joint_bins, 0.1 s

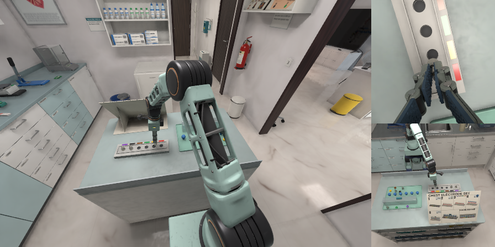R joints -13 44 11 90 0 45 -67, 543 236 954, 0 14 -99, 100 -2 -1, 7. Torso joints 431. Base. Camera 2 122 1573, 72 -11 -68, -16 -99 0

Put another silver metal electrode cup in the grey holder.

120 133 128 119 128 130 135 0 128 128 128 128
